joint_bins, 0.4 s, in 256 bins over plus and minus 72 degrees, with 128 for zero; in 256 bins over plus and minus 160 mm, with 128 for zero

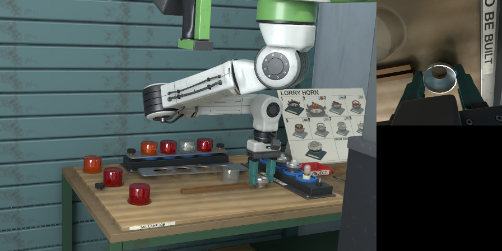R joints -41 71 107 128 -64 -89 -91, 582 -130 38, 0 0 -100, 0 -100 0, 49. Torso joints 483. Base. Camera -745 737 511, 89 -41 -20, -41 -91 5

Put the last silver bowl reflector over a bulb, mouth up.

131 133 118 133 118 123 124 121 128 128 128 128
